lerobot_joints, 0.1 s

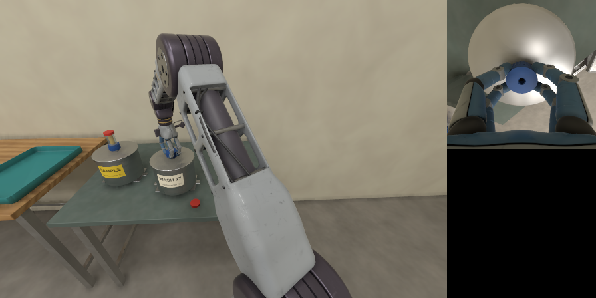R joints 11 42 75 0 62 168, 956 -124 195, 0 -1 -100, -100 -2 0, 31, tips 19 -22 146, 18 25 146, -18 24 146, -18 -24 146. Torso joints 358. Base. Head -42 31. Camera 297 130 613, 64 -57 -52, -67 -75 0
{"j1.pos": 10.6, "j2.pos": 42.2, "j3.pos": 75.5, "j4.pos": -0.3, "j5.pos": 62.1, "j6.pos": 168.4, "grip.pos": 25, "thumb_x.pos": 19.2, "thumb_y.pos": -22.4, "thumb_z.pos": 145.7, "index_x.pos": 18.4, "index_y.pos": 24.7, "index_z.pos": 145.8, "middle_x.pos": -18.4, "middle_y.pos": 24.0, "middle_z.pos": 145.9, "ring_x.pos": -18.4, "ring_y.pos": -23.7, "ring_z.pos": 145.6, "t1.pos": 357.9, "forward.pos": 0.0, "left.pos": 0.0, "turn_left.pos": 0.0, "pan.pos": -41.8, "tilt.pos": 31.1}

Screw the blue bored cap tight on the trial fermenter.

{"j1.pos": 10.6, "j2.pos": 42.1, "j3.pos": 75.4, "j4.pos": -0.3, "j5.pos": 62.2, "j6.pos": 167.7, "grip.pos": 14, "thumb_x.pos": 19.2, "thumb_y.pos": -19.9, "thumb_z.pos": 145.2, "index_x.pos": 18.4, "index_y.pos": 20.2, "index_z.pos": 145.3, "middle_x.pos": -18.4, "middle_y.pos": 19.5, "middle_z.pos": 145.4, "ring_x.pos": -18.4, "ring_y.pos": -19.3, "ring_z.pos": 145.1, "t1.pos": 357.9, "forward.pos": 0.0, "left.pos": 0.0, "turn_left.pos": 0.0, "pan.pos": -41.7, "tilt.pos": 31.1}
